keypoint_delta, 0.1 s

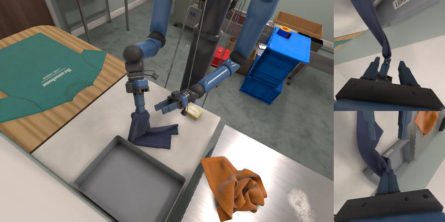R -44 583 432, 19 71 -68, 59 -63 -49, 4. L 43 614 467, -81 -2 -58, 49 -57 -66, 52. Base. Camera 800, 9 80 59, 99 -11 0

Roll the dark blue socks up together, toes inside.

R500500500503497498498503502 L496501497500497500499497499 B500500500
